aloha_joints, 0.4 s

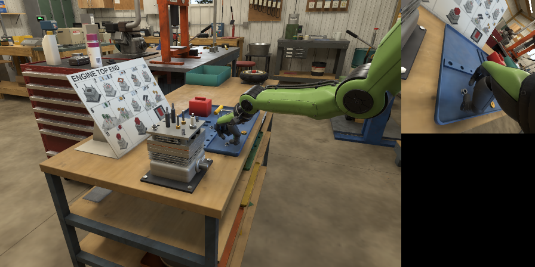R joints 21 17 58 -40 8, 591 -360 838, 2 -19 -98, 98 -20 6, 13, tips 17 27 106, 17 67 108, 6 43 74, -10 40 66. Torso joints 856. Base. Camera 160 331 1240, 57 -71 -42, -78 -63 -1
[0.360, 0.288, 1.008, -0.699, 0.138, 0.14, 0.017, 0.027, 0.106, 0.017, 0.067, 0.108, 0.006, 0.043, 0.074, -0.010, 0.040, 0.066, 0.856, 0.000, 0.000, 0.000]

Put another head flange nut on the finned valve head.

[0.380, 0.279, 0.922, -0.634, 0.116, 0.14, 0.017, 0.027, 0.106, 0.017, 0.067, 0.108, 0.006, 0.043, 0.074, -0.010, 0.040, 0.066, 0.856, 0.000, 0.000, 0.000]
